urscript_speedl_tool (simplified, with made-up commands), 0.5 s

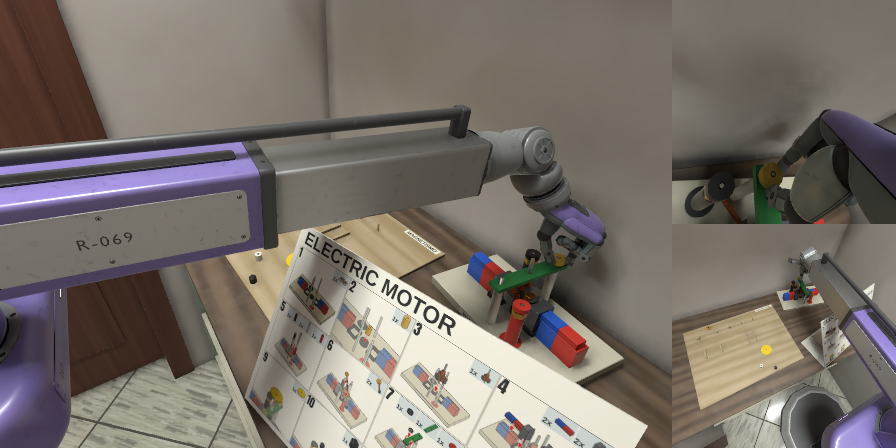R 378 450 530, 0 100 0, 98 0 -19, 1, tips 14 31 121, 16 60 122, 7 33 70, -8 28 64, -17 31 57. Base. Camera 584, -2 57 82, 100 3 0

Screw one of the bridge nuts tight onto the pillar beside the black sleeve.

speedl(in_tool([0.010, -0.002, 0.001, 0.01, 0.01, -0.01]), a=5)
rq_move(244)
set_thumb([-0.020, -0.050, 0.017])
set_index([-0.004, 0.050, 0.016])
set_middle([0.000, 0.000, 0.000])
set_ring([0.001, 0.000, 0.002])
set_little([0.000, 0.000, -0.002])
set_base([0.000, 0.000, 0.002])
